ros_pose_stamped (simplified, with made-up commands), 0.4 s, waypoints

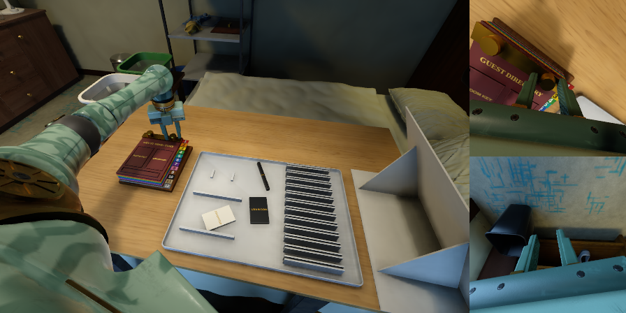R 23 -442 456, 10 -41 -91, 79 59 -18, 30. L 456 600 855, 0 0 -100, 79 -61 0, 34. Base. Head 39 46. Camera 134 51 1361, 54 44 -72, 63 -78 0
right_pose: {position: {x: 0.0230, y: -0.4425, z: 0.4557}, orientation: {x: 0.420, y: 0.881, z: -0.169, w: 0.137}}
right_gripper: {position: 0.0298}
left_pose: {position: {x: 0.4562, y: 0.5996, z: 0.8555}, orientation: {x: -0.898, y: -0.440, z: 0.001, w: 0.000}}
left_gripper: {position: 0.0337}
base: {forward: 0.0000, left: 0.0000, turn_left: 0.000}
head: {pan: 0.681, tilt: 0.802}

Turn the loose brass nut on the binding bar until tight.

right_pose: {position: {x: 0.0230, y: -0.4425, z: 0.4557}, orientation: {x: 0.420, y: 0.881, z: -0.168, w: 0.137}}
left_pose: {position: {x: 0.4557, y: 0.5999, z: 0.8557}, orientation: {x: -0.843, y: -0.538, z: 0.001, w: 0.000}}
left_gripper: {position: 0.0000}
head: {pan: 0.665, tilt: 0.805}
